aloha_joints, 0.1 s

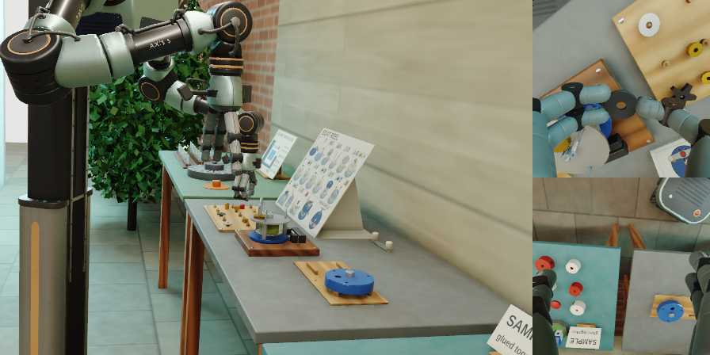R joints 0 54 125 59 -109 -91, 383 -370 349, 3 0 -100, -50 87 -1, 126, tips 0 -75 146, 12 74 147, -12 74 147. L joints -25 39 106 35 -77 -91, 291 405 112, 0 1 -100, 20 98 1, 22, tips 0 21 129, 12 -17 130, -12 -18 130. Torso joints 930. Base. Camera 617 -1448 519, -14 97 -18, 99 15 7
[-0.444, 0.676, 1.844, 0.611, -1.346, -1.592, 0.17, 0.000, 0.021, 0.129, 0.012, -0.017, 0.130, -0.012, -0.018, 0.130, 0.004, 0.942, 2.181, 1.022, -1.894, -1.584, 1.00, 0.000, -0.075, 0.146, 0.012, 0.074, 0.147, -0.012, 0.074, 0.147, 0.930, 0.000, 0.000, 0.000]

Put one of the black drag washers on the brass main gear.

[-0.329, 0.549, 1.908, 0.518, -1.538, -1.603, 0.06, 0.000, 0.018, 0.128, 0.012, -0.016, 0.129, -0.012, -0.016, 0.130, 0.004, 0.942, 2.180, 1.023, -1.893, -1.585, 1.00, 0.000, -0.075, 0.146, 0.012, 0.074, 0.147, -0.012, 0.074, 0.147, 0.930, 0.000, 0.000, 0.001]
